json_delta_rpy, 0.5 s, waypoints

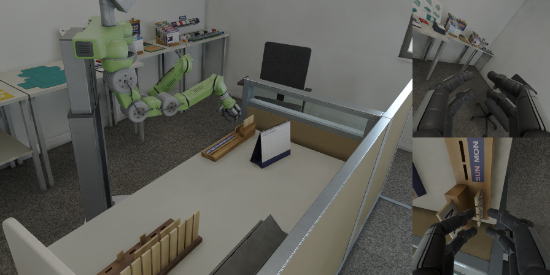R 668 77 113, 48 8 -87, -66 69 -30, 19, tips 18 -18 146, 18 18 146, -18 15 146, -18 -15 146. L 423 483 331, 11 98 -15, 82 0 58, 20, tips 19 18 147, 18 -18 147, -18 -18 147, -18 18 147. Base. Camera 229 -1612 939, 14 86 -48, 99 -14 4

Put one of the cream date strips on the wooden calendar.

{"right": {"position": {"x": -17.3, "y": -157.2, "z": 50.6}, "rotation": {"roll": 3.8, "pitch": 3.3, "yaw": -32.5}, "grip": 0.21, "thumb": {"thumb_x": 0.0, "thumb_y": -3.1, "thumb_z": 0.2}, "index": {"index_x": 0.0, "index_y": 3.3, "index_z": 0.4}, "middle": {"middle_x": 0.0, "middle_y": 5.7, "middle_z": 0.5}, "ring": {"ring_x": 0.0, "ring_y": -5.3, "ring_z": 0.5}}, "left": {"position": {"x": -0.5, "y": -0.7, "z": 0.4}, "rotation": {"roll": 0.1, "pitch": -0.1, "yaw": 0.0}, "index": {"index_x": 0.0, "index_y": -0.2, "index_z": -0.2}, "middle": {"middle_x": 0.0, "middle_y": -0.5, "middle_z": 0.4}, "ring": {"ring_x": 0.0, "ring_y": 0.6, "ring_z": 0.4}}}
